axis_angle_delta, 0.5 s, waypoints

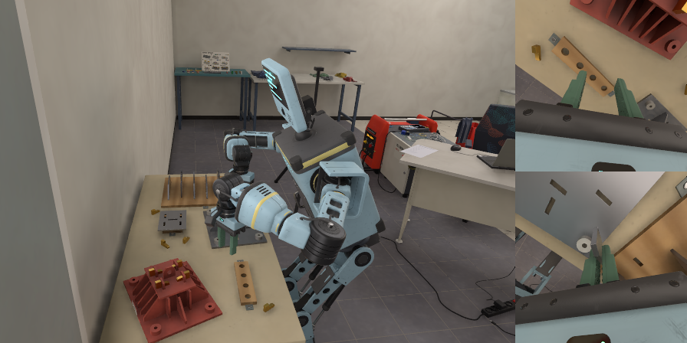R 337 -136 924, 0 -1 -100, 84 -55 0, 6. L 441 355 1005, 0 0 -100, 57 -82 0, 44. Base. Camera 539 1297 1677, -17 -90 -40, -98 17 5

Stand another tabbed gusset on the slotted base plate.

right position: -1.7 10.5 0.0; rotation: 0.01 -0.01 -1.00 34.7; gripper: 0.0
left position: 0.0 0.0 0.0
base: 0.0 0.0 0.0
